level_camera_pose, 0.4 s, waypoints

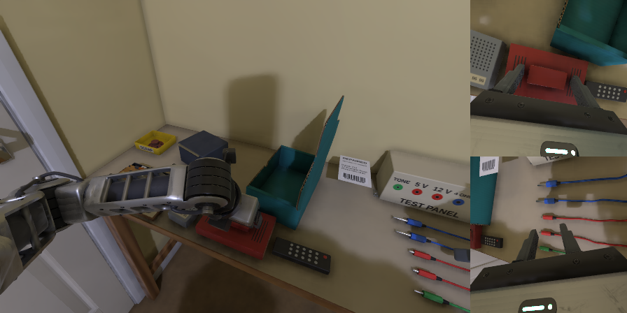R 414 362 199, -18 80 57, 96 28 -9, 42. L 4 394 318, 20 88 44, 91 0 -41, 88. Base. Head 26 36. Camera 445, 0 59 81, 100 0 0
R603590300482580557596528491042 L501598329520588544591500459088 B500500500 E500500

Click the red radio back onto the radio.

L501600329520588544591500459088
